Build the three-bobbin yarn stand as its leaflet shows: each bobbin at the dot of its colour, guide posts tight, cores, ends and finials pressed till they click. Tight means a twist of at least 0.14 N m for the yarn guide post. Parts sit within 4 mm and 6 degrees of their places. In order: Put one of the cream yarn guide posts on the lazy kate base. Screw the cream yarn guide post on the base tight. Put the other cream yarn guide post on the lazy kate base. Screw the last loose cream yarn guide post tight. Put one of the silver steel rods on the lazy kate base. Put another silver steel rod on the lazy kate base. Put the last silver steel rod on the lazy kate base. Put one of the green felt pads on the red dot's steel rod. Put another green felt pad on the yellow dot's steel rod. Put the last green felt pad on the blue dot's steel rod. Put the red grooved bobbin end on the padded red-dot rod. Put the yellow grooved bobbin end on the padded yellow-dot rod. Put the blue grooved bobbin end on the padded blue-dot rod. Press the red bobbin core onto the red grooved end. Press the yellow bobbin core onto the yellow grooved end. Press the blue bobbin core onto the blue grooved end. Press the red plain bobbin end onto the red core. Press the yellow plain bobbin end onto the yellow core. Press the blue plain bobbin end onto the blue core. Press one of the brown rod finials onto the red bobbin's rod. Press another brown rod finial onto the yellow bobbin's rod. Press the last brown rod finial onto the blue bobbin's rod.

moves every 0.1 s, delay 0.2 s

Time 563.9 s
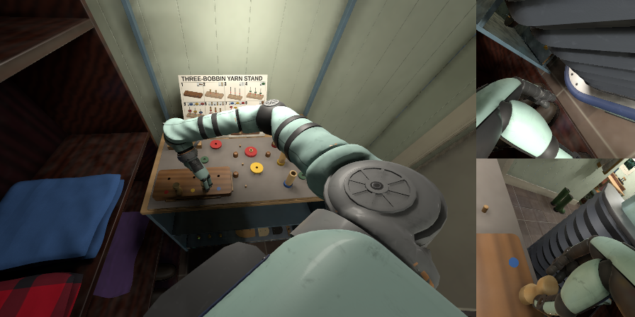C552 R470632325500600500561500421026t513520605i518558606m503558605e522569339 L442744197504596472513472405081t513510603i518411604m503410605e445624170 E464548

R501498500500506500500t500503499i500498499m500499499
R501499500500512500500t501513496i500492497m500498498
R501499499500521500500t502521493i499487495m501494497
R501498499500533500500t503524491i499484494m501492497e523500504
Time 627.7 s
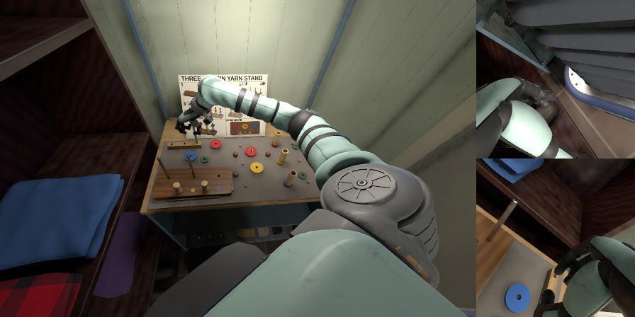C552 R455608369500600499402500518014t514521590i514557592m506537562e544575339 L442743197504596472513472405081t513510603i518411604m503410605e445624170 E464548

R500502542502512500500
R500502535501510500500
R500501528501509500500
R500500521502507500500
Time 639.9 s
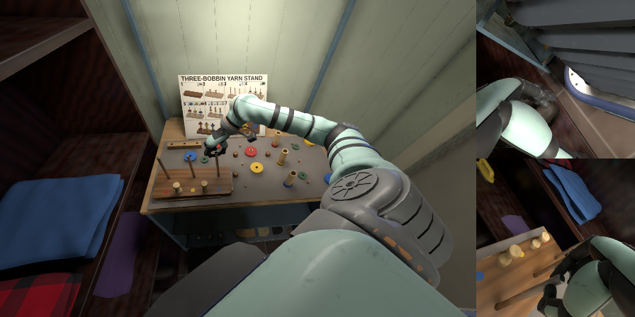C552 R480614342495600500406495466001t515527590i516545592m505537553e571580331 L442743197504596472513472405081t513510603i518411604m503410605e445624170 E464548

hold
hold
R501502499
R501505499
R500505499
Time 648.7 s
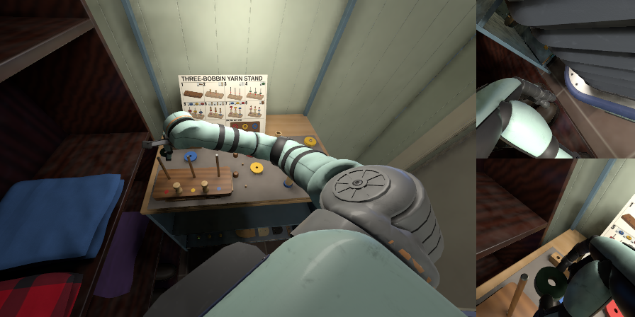C552 R438609341465593487466500594021t513516591i514561592m505538554e532593330 L442744197504596472513472405081t513510603i518411604m503410605e445624170 E464548

R486500495
R487501494
R491502495
R496503497
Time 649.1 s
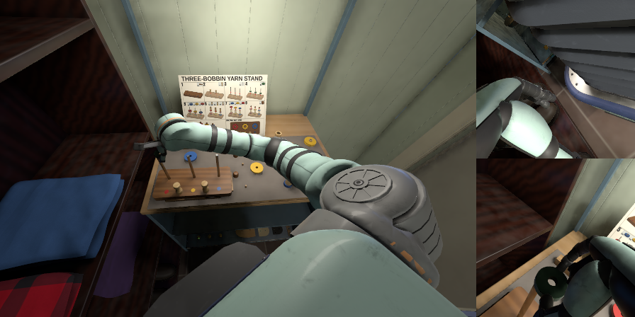C552 R433610339465593487466500594021t513516591i514561592m505538554e527593329 L442744197504596472513472405081t513510603i518411604m503410605e445624170 E464548

R499503499
R501504499
R501506499
R501508499
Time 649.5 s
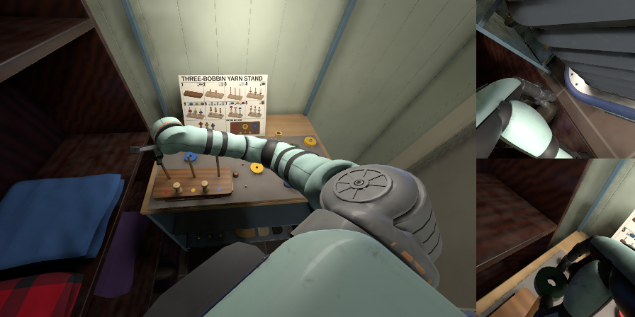C552 R431612338465593487466500594021t513516591i514561592m505538554e526594328 L442744197504596472513472405081t513510603i518411604m503410605e445624170 E464548

hold
R501500500
hold
hold
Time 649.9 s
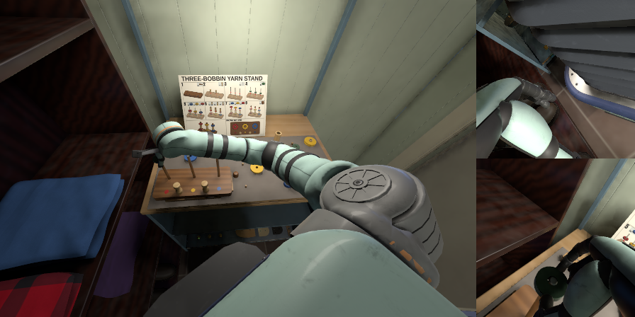C552 R431615338465593487466500594021t513516591i514561592m505538554e526595328 L442744197504596472513472405081t513510603i518411604m503410605e445624170 E464548

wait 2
R501511499
R501525499
R501533499
R501537500
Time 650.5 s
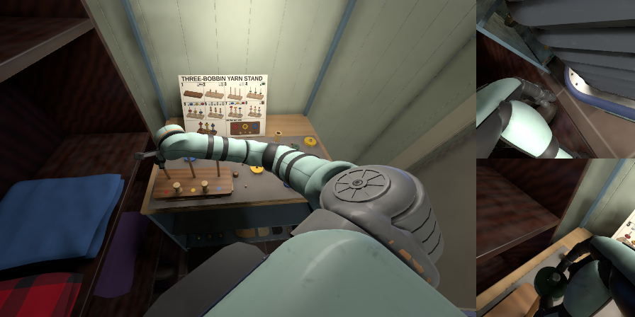C552 R431622338465593487466500594021t513516591i514561592m505538554e527597326 L442744197504596472513472405081t513510603i518411604m503410605e445624170 E464548

R501535500t500503499i501496499m500500501e505509493
R501532499i501495499e503507495
R501526499t500504499i501494498m500500499
R501521499t500505499i501493498
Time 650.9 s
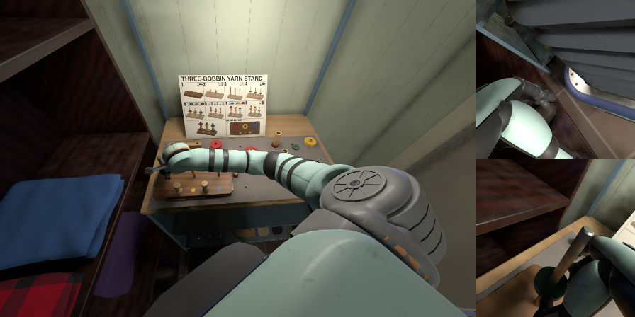C552 R431638338465593487466500594021t513516591i514561592m505538555e529601323 L442743197504596472513472405081t513510603i518411604m503410605e445624170 E464548

R501516499t500503499i500496499
R501512499t500502499
R500505499m500500501
hold
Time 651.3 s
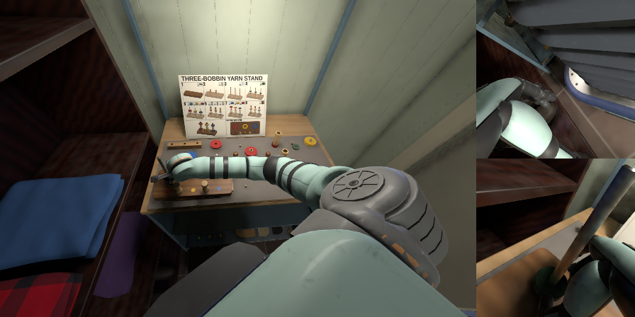C552 R431645338465593487466500594021t513516591i514561592m505538553e530604321 L442743197504596472513472405081t513510603i518411604m503410605e445624170 E464548

R501498500
hold
hold
hold
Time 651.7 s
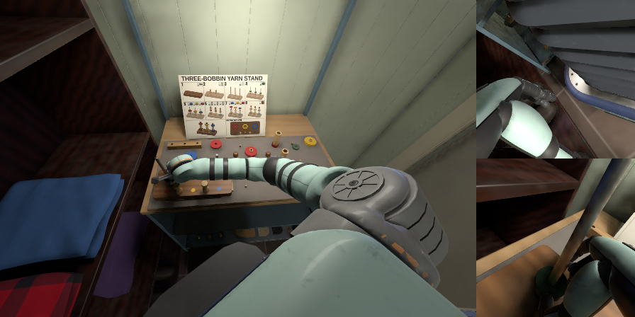C552 R431645338465593487466500594021t513516591i514561592m505538554e530604321 L442743197504596472513472405081t513510603i518411604m503410605e445624170 E464548

R501499500
hold
hold
R501498500
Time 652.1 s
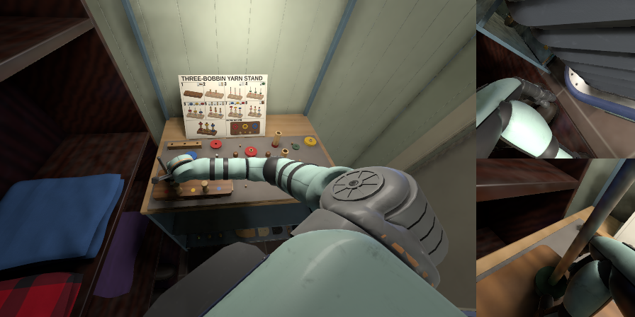C552 R431646338465593487466500594021t513516591i514561592m505538554e530604321 L442743197504596472513472405081t513510603i518411604m503410605e445624170 E464548

hold
hold
R501498499500499500500t500501499i500498499
R501498499500498500500t499500500i500499500
Rt500499500i500501500
